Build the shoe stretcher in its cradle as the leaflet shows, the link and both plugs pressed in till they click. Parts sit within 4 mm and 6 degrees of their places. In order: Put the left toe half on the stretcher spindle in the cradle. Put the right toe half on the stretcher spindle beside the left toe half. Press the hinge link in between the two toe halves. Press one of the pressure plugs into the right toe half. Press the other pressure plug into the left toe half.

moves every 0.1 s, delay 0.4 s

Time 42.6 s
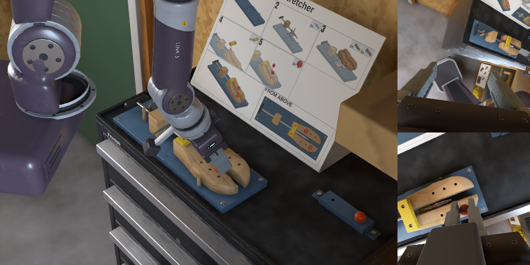C539 R507709483537591521549500413018e483588470 L403649541544590503568469434094e354549495

R499504500
hold
hold
hold
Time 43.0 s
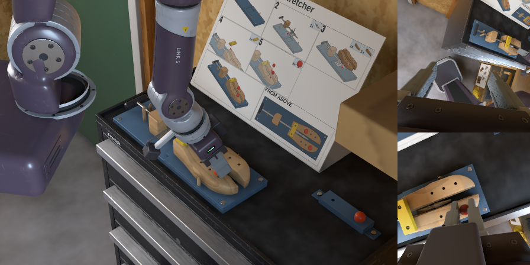C539 R507712483537591521549500413018e484591471 L403649541544590503568469434094e354549495

R498504500
R498507500
R498509500
R498510500
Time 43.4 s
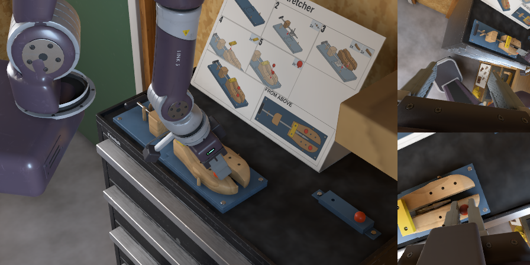C539 R507713483537590521549500413018e484592471 L403649541544590503568469434094e354549495

R499508500
hold
R499508500
R499507500
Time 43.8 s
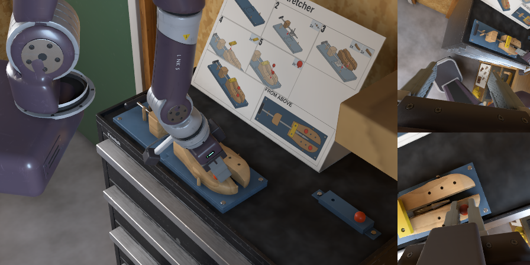C539 R507715483538590521549500413018e485594471 L403648541544590503568469434094e354549495

R499503500
R498499500
R498498500
hold
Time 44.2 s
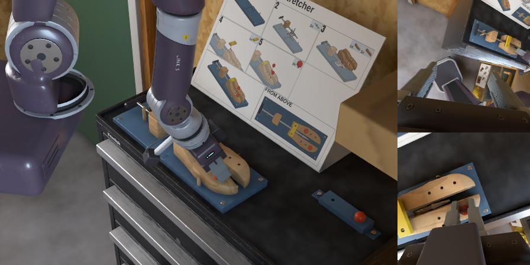C539 R507715483538590521549500413018e485594471 L402649541544590503568469434094e354549495

hold
R499498499
hold
R499499500500500500510
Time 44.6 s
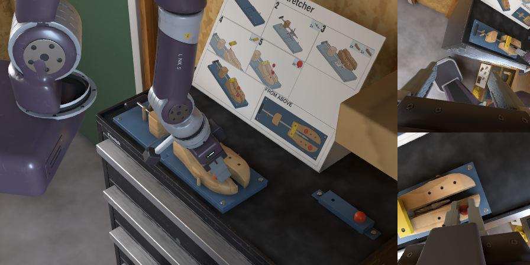C539 R507715483537591521549500413018e485593471 L403649541544590503568469434094e354549495

R499500500500500499509
hold
hold
hold
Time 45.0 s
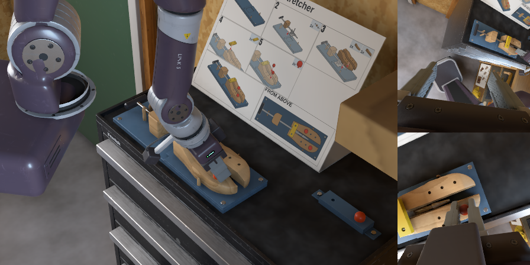C539 R507714483537591521549500413018e485593471 L403648541544590503568469434094e354549495

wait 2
R499491500
R501482499e489483497 Le500501500
R508477497500503500500
R517478494501507500505
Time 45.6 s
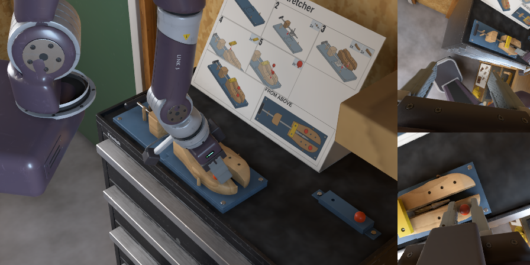C539 R507715483537590521549500413027e485593471 L403649541544590503568469434094e354549495

R531484490501512499500
R542491487501516498503
R547497487500518498500
R546500487500519498503
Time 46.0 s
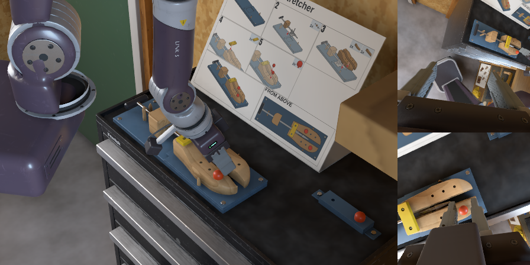C539 R509707482538590520546500411029e482587470 L403649541544590503568469434094e354549495

R546502486500519497500
R546503485500518497500
R546504483500518497500
R548505481499518497500
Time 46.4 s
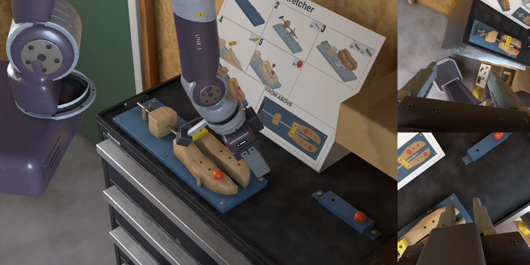C539 R525704478543589513528500404035e484585469 L403648541544590503568469434094e354549495

R548507480499516498500
R545509480499514498500
R535510484499511498500
R524509488499507498500
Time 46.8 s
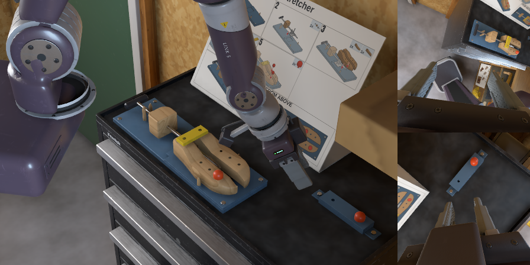C539 R548706470548588499498500400038e491591469 L403648541544590503568469434094e354549495

R511505493
hold
hold
hold
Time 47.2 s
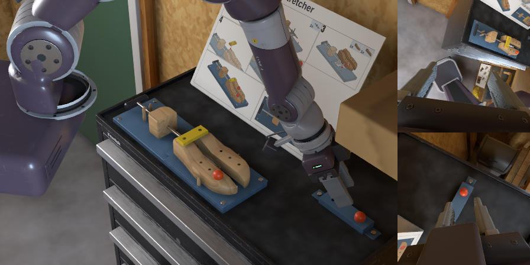C539 R566710463549587490479500402038e504598468 L403648541544590503568469434094e354549495

R506510501500501500500
R512520501
R512521500
R510516498
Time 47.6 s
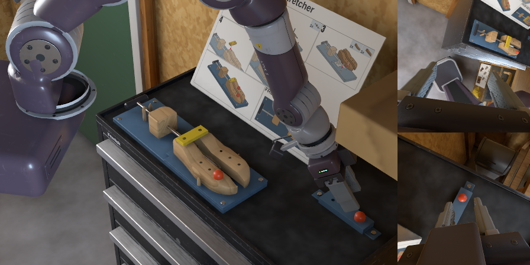C539 R567711462549586489478500402038e506600467 L403649541544590503568469434094e354549495

R506511498
R503506499
R501502500
hold
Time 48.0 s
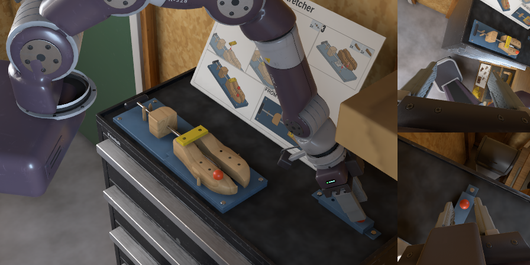C539 R572719462549586488477500403038e510607468 L403648541544590503568469434094e354549495

hold
R500499499500500500493
hold
hold
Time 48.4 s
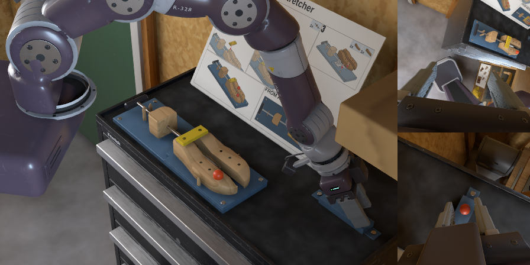C539 R574722462549586488477500403038e511611467 L403648541544590503568469434094e354549495

R498498500
R498498500500500500469
hold
hold
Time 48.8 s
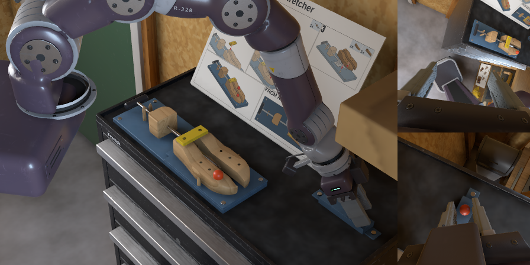C539 R574722462549586488477500403031e512612467 L403649541544590503568469434094e354549495

hold
hold
R499499500
hold
hold
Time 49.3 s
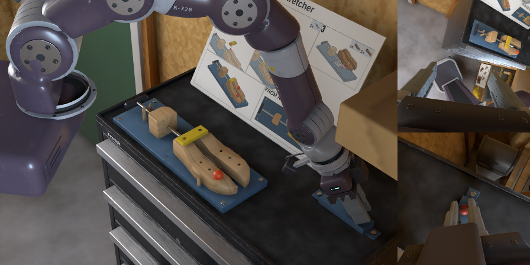C539 R574722462549586488477500403018e512611467 L403649541544590503568469434094e354549495

R499492500
R498484500
R491477504500501500500
R482475509500502500500
R470478516500504500500
R460483523500505500500
R455488525500505501500
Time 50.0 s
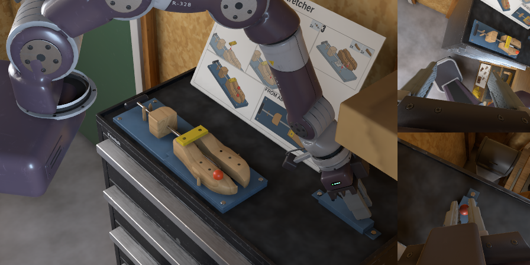C539 R573717462549586488477500403018e511608467 L403649541544590503568469434094e354549495

R454491526500506501500
R453494526500506501500
R453496526500506501500
R454497526500506500500
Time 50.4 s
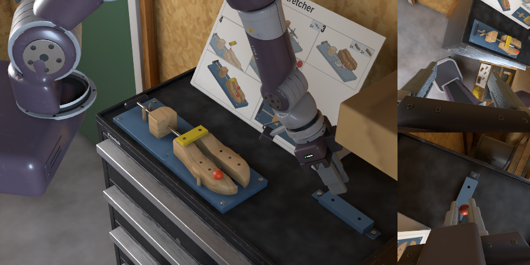C539 R560709470549586486472500404018e505597473 L403649541544590503568469434094e354549495

R453497526500506500500
R453498526500506501500
R453499526500506501500
R454501526500505500500
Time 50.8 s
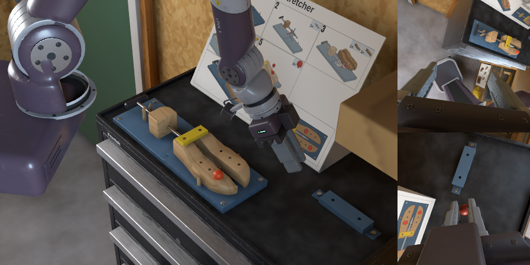C539 R541706482547586482463500407018e496591484 L403649541543590503568469434094e354549495

R456502524500505500500
R466505519500504501500
R476508512501503501500
R487506506
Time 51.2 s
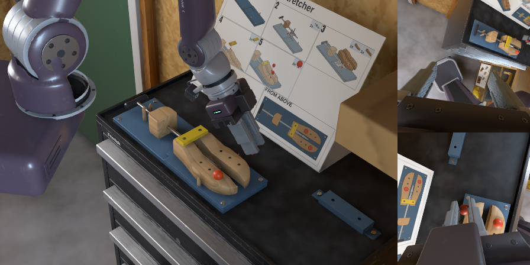C539 R522706493545586477455500411018e487588498 L403649541543590503568469434094e354549495

hold
hold
hold
R499503499
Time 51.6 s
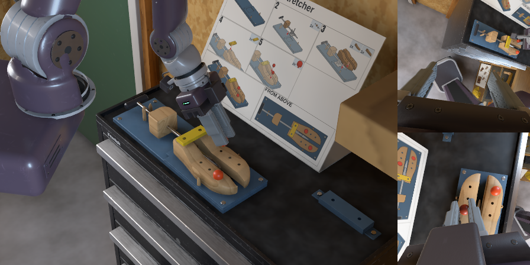C539 R509708500544586475451500413018e478590509 L403649541544590503568469434094e354549495

R499507500
R500507500
R500504500
R499504499
